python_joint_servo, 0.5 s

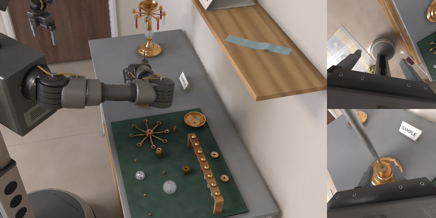R joints 75 44 -99 107 -32 -42 -67, 627 -218 102, 68 20 -70, 28 -96 0, 49. L joints 135 20 -102 130 -65 34 -157, 368 120 364, 0 0 -100, 0 -100 0, 110. Torso joints 763. Base. Camera -570 -1138 1312, 61 41 -68, 57 -82 1
right.servo_j([1.316, 0.774, -1.722, 1.862, -0.550, -0.733, -1.176])
right.gripper.move(0.049)
left.servo_j([2.354, 0.353, -1.781, 2.267, -1.126, 0.601, -2.738])
left.gripper.move(0.110)
torso.move(0.763)
base.move(0.000, 0.000, 0.000)

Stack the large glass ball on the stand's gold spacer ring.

right.servo_j([1.298, 1.036, -1.718, 2.135, -0.530, -0.772, -1.222])
left.servo_j([2.354, 0.353, -1.779, 2.268, -1.125, 0.602, -2.735])
